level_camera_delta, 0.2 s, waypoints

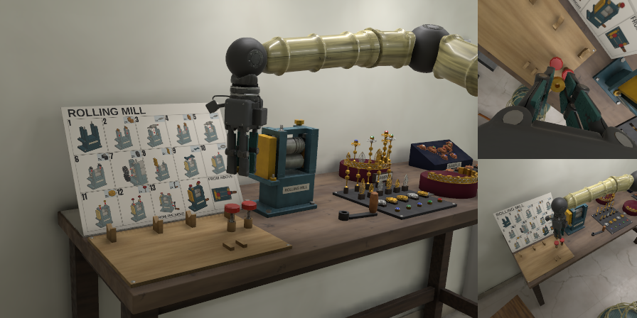R 15 248 1050, 0 100 -1, 47 1 88, 22. Base. Camera 400, 1 22 98, 100 -4 0

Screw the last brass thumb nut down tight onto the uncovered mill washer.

R562422605501479500479 B500500500
